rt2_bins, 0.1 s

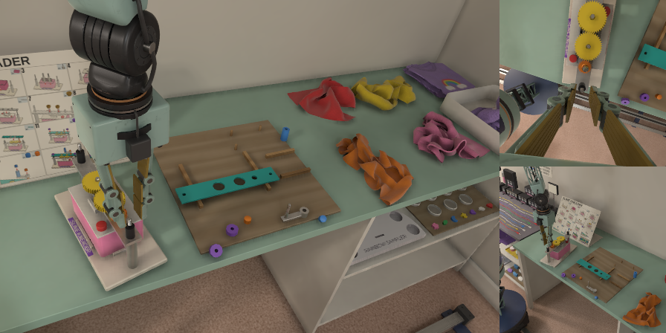R 496 19 190, 1 0 -100, 87 -49 1, 29. Base. Camera 78 -310 780, 72 20 -66, 39 -91 14

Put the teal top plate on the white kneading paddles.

0 140 125 136 128 128 140 157 128 128 128
